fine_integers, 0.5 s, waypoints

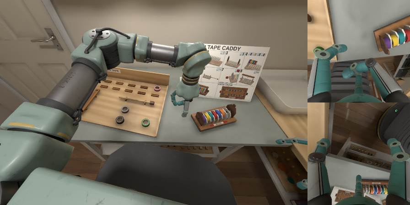R 303 -470 101, 0 0 -100, 0 100 0, 142, tips 0 -82 147, 71 41 147, -71 41 147. L 457 -53 117, -4 -4 -100, 56 -83 1, 57, tips 0 -28 102, 35 -21 147, -35 -20 147. Base. Head 12 50. Camera 101 13 547, 63 13 -76, 20 -98 0
30336,-47018,10139,3,-31393,-24,14210,0,-8184,14667,7072,4082,14673,-7071,4080,14674,45695,-5311,11708,29834,9077,-770,5720,0,-2831,10246,3522,-2061,14683,-3541,-2005,14701,0,0,0,2033,8644

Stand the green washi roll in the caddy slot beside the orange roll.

30325,-47036,10136,3,-31400,-12,14210,0,-8180,14669,7068,4080,14675,-7068,4079,14675,41283,9587,8281,34982,12732,-4354,5747,0,-2841,10263,3549,-2074,14687,-3564,-2024,14706,-11,18,2,2041,8645
